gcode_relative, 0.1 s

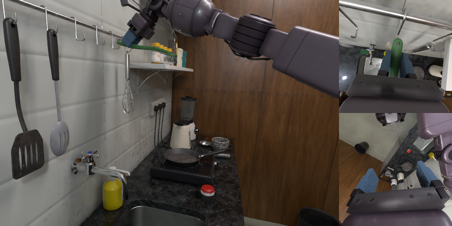R 315 38 876, 0 0 -100, 0 100 0, 94. L 783 529 676, 48 48 -74, 70 -71 0, 24. Camera 18 784 568, 85 -49 -20, -49 -87 4

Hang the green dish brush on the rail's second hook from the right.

T1 G91 G1 X0.0 Y-0.1 Z0.0
T2 G91 G1 X-0.2 Y-0.3 Z-2.1 A0.0 B0.0 C0.0 S0.4
